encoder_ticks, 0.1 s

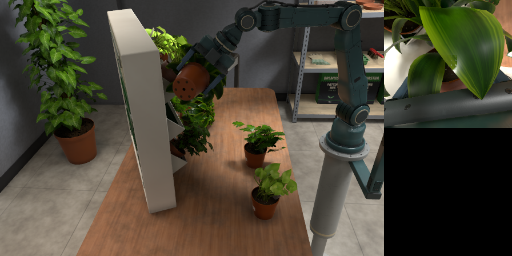R joints -26 15 76 18 47 107, 545 190 509, 67 9 -74, -74 19 -64, 95. Camera 428 1042 878, 13 -84 -53, -99 -12 -5
1756,2219,2911,2252,2582,3267,95

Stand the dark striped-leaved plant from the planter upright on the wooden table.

1753,2221,2908,2253,2584,3268,87
